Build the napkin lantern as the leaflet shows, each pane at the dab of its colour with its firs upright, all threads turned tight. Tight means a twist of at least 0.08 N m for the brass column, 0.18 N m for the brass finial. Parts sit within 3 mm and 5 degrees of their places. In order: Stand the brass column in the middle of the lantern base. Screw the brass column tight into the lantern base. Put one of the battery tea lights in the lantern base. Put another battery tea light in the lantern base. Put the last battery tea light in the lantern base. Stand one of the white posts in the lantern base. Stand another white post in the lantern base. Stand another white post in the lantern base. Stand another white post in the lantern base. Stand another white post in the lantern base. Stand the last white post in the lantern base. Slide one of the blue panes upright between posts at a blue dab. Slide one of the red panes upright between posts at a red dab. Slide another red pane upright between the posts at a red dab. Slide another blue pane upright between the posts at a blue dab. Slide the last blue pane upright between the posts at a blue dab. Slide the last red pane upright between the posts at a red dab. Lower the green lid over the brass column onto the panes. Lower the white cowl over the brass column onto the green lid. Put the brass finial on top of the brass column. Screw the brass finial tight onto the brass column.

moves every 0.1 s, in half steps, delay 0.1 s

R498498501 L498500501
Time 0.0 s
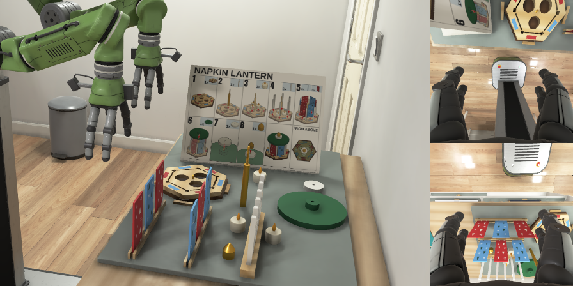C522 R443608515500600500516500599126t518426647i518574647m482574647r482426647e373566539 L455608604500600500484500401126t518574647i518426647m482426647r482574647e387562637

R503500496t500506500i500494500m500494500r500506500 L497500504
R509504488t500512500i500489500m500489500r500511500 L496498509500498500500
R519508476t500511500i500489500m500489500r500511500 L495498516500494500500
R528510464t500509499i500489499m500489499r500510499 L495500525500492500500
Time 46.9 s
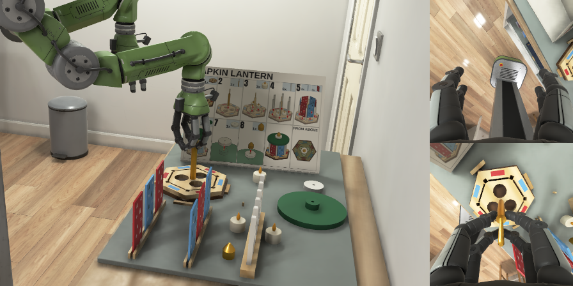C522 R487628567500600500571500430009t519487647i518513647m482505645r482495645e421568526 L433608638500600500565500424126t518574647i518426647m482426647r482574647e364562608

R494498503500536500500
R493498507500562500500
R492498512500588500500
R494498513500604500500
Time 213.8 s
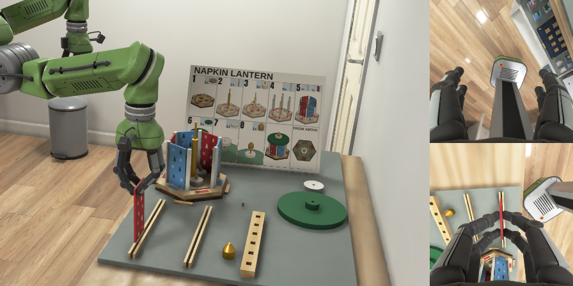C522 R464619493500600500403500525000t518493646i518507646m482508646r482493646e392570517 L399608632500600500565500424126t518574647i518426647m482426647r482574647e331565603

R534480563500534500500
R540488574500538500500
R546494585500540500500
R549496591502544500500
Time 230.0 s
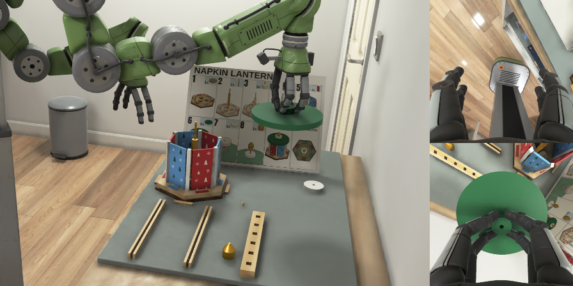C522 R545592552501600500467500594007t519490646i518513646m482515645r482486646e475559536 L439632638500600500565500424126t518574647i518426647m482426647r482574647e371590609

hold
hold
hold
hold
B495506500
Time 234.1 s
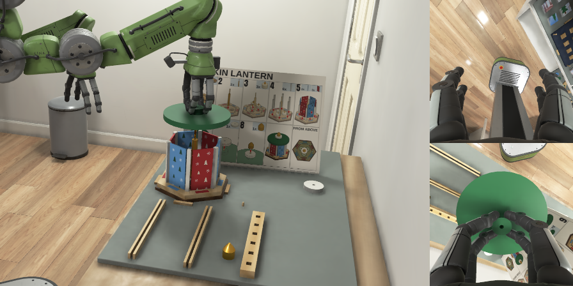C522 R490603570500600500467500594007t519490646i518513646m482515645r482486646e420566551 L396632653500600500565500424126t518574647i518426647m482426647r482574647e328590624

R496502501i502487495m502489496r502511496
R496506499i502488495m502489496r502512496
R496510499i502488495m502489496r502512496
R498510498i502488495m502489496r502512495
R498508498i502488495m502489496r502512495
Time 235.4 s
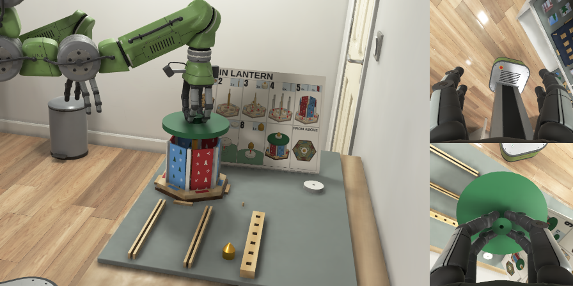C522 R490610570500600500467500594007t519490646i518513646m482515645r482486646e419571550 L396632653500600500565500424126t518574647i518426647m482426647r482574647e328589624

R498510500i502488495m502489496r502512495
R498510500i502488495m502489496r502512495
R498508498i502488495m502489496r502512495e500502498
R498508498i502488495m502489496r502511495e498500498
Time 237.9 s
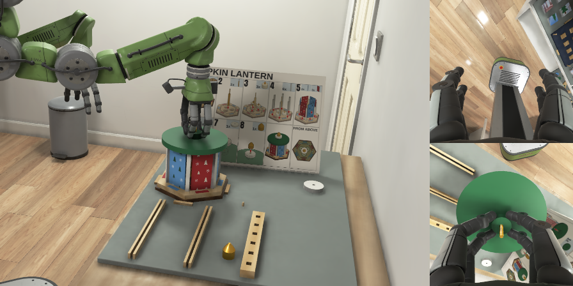C522 R490619570500600500467500594016t519483645i518516645m482518645r482482645e418575550 L396632653500600500565500424126t518574647i518426647m482426647r482574647e328589624

Rt500492501i500504500m500506501r500495501
Ri500504501m500506502r500495501
Rt500496501i500505501r500495501
Ri500505501
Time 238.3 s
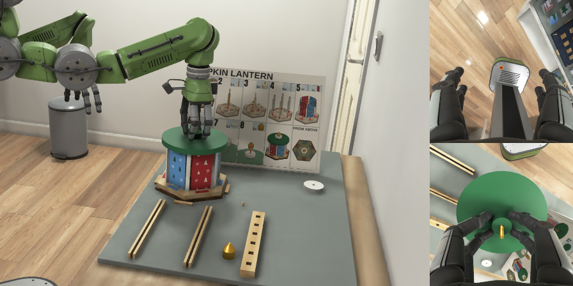C522 R490620570500600500467500594030t519475646i518521646m482525646r482476646e418576550 L396632653500600500565500424126t518574647i518426647m482426647r482574647e328589624

hold
Ri500504500m500501500
R498496500t500498500i500504500m500502500r500498500
R496484501t500493500i500509500m500508500r500492500
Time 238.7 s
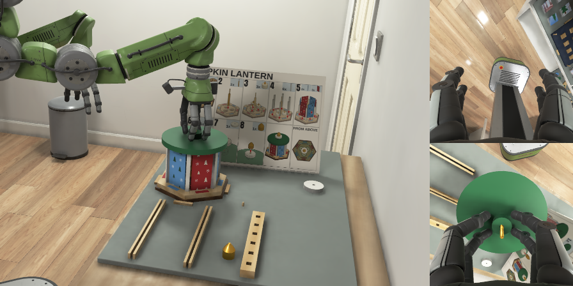C522 R490620570500600500467500594036t519474647i518526647m482526647r482474647e418575550 L396632653500600500565500424126t518574647i518426647m482426647r482574647e328589624

R498470500t500488500i500513500m500513500r500487500
R514464508500504500500t500486500i500515500m500515500r500485500
R533464514500510500500
R549470511500510500500
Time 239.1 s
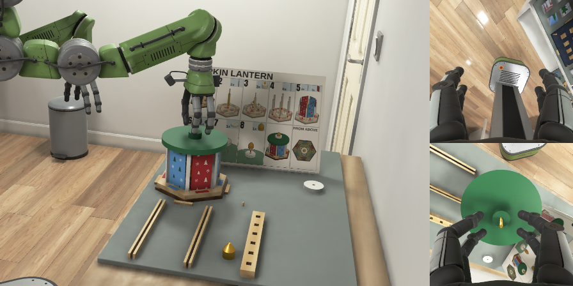C522 R493613571500600500470500596065t519459647i518540647m482541647r482459647e422571551 L396632653500600500565500424126t518574647i518426647m482426647r482574647e328589624

R561480501500508500500t500498500
R563488480500502500500
R560492461500496498500
R551496448502492498500
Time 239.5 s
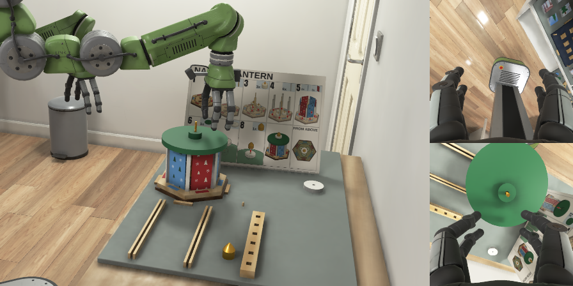C522 R507610568499600499472500596069t519457647i518542647m482543647r482457647e434566552 L397632653500600500565500424126t518574647i518426647m482426647r482574647e328589623

R541498446502492498500
R527498458500492498500
R514498477
R502498491
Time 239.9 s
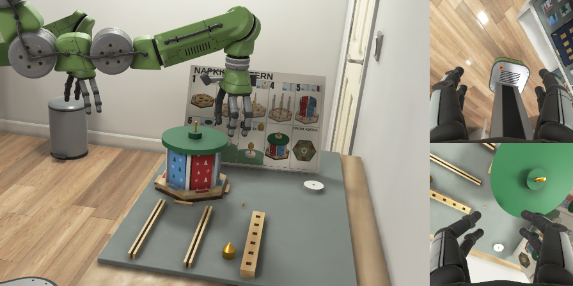C522 R514610559499600500467500594069t519457647i518542647m482543647r482457647e439564548 L396632653500600500565500424126t518574647i518426647m482426647r482574647e328589623

hold
hold
hold
hold
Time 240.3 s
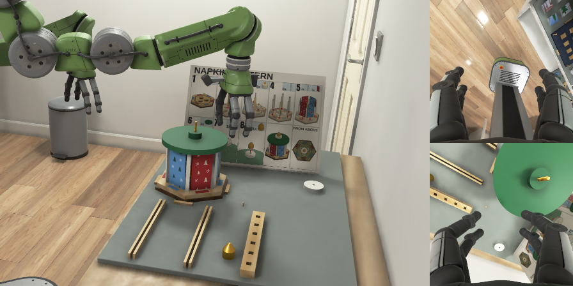C522 R514610559500600500467500594069t519457647i518542647m482543647r482457647e439564548 L396632653500600500565500424126t518574647i518426647m482426647r482574647e328589623

B505500500
B514499500
B525498500
B534497500
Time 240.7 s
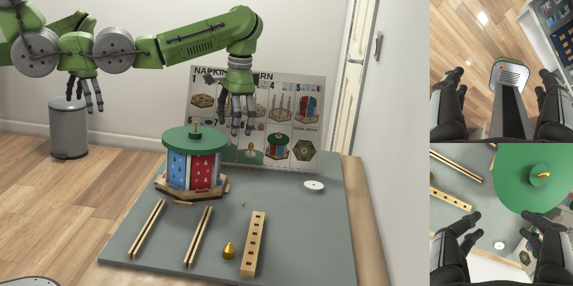C522 R516609560500600500467500594069t519457647i518542647m482543647r482457647e441564549 L399632654500600500565500424126t518574647i518426647m482426647r482574647e330589625

B543497500
R507506503 B549496500
B552496500
B552496500
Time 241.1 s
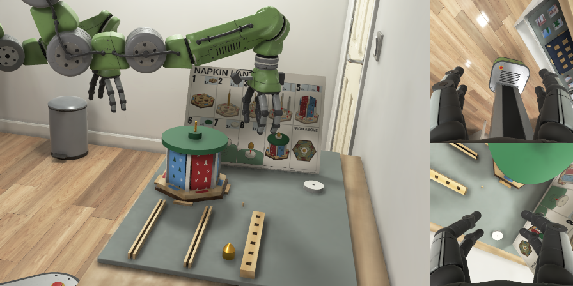C522 R537610570500600500467500594069t519457647i518542647m482543647r482457647e463564559 L420632664500600500565500424126t518574647i518426647m482426647r482574647e352589634

B551496500
B547496500
B542497500
B534498500
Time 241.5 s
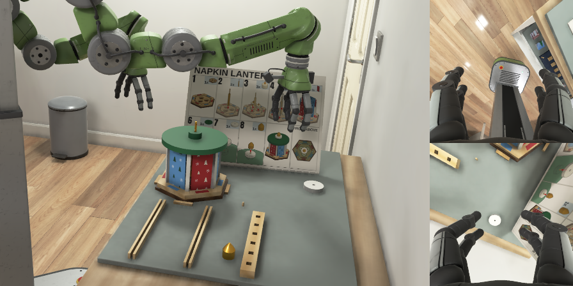C522 R555611577500600500467500594069t519457647i518542647m482543647r482457647e477564566 L437632671500600500565500424126t518574647i518426647m482426647r482574647e366589641

B525498500
B514499501
hold
hold
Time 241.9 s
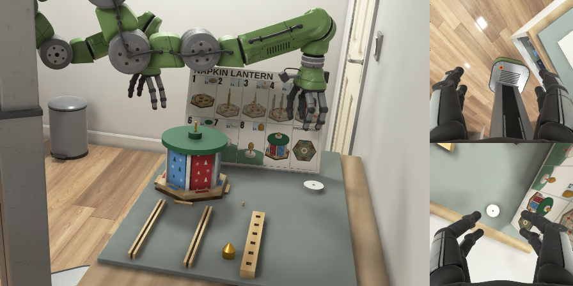C522 R563611582500600500467500594069t519457647i518542647m482543647r482457647e488564571 L446632675500600500565500424126t518574647i518426647m482426647r482574647e376589646

hold
hold
hold
hold
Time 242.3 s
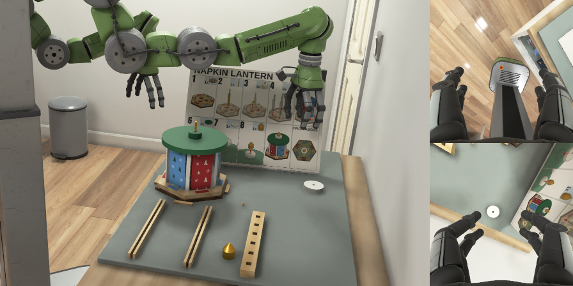C522 R562610581500600500467500594069t519457647i518542647m482543647r482457647e488564571 L445632675500600500565500424126t518574647i518426647m482426647r482574647e377589646

hold
R496496499
hold
hold
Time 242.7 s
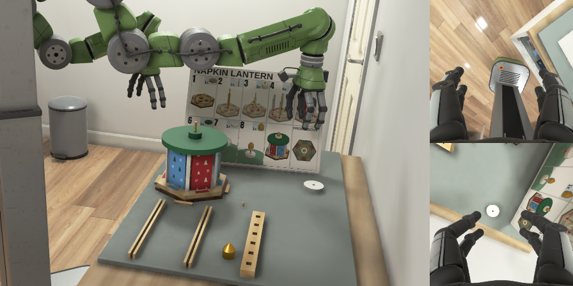C522 R563610581500600500467500594069t519457647i518542647m482543647r482457647e488564571 L445632675500600500565500424126t518574647i518426647m482426647r482574647e376589646

R502512500
R511530496
R521560490
R528586485
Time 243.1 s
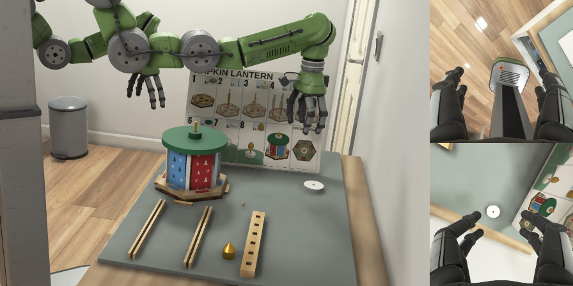C522 R564615581500600500467500594069t519457647i518542647m482543647r482457647e489566571 L445632675500600500565500424126t518574647i518426647m482426647r482574647e377589646

R531606482
R533612482
R531608482
R528594485
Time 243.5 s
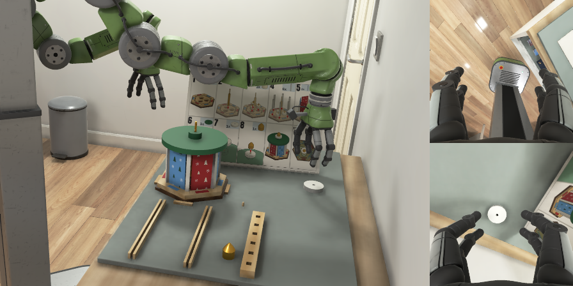C522 R571638577498600500467500594069t519457647i518542647m482543647r482457647e495572569 L445632675500600500565500424126t518574647i518426647m482426647r482574647e377589646

R519564491
R507532495
R502510498
R498502500500502498500
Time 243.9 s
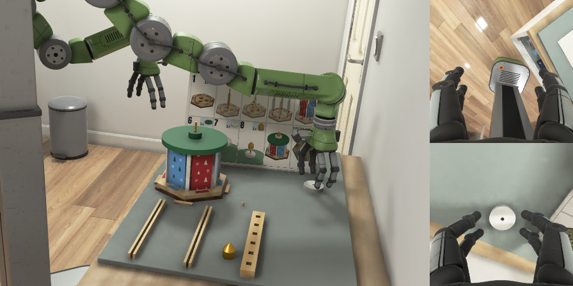C522 R575650575499600500467500594069t519457647i518542647m482543647r482457647e500572569 L445632675500600500565500424126t518574647i518426647m482426647r482574647e376589646

hold
hold
R496508503t500503500i500497500m500497500r500503500
R497520505t500508500i500492500m500492500r500508500
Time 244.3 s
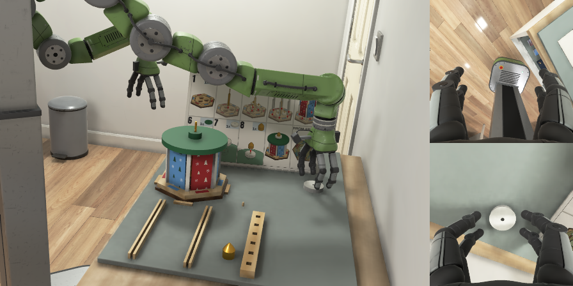C522 R575650575500600500468500595069t519457647i518542647m482543647r482457647e500572569 L445632675500600500565500424126t518574647i518426647m482426647r482574647e376589646

R497524505t500512500i500488500m500488500r500512500
R496520501t500512500i500488500m500488500r500512500
R498510500t500512500i500488500m500488500r500512500
Rt500503499i500496499m500496499r500504499
